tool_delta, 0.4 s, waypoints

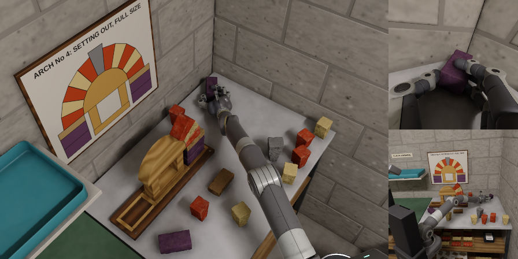R 78 1337 1326, -24 25 94, 95 -14 28, 56, tips 0 -37 175, 30 11 174, 0 42 178, -30 34 179. Base. Camera 1376, 0 77 64, 100 1 0

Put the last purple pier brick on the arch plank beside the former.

R491501465500499500484t500518496i500498500m500487498r500479495 B500500501
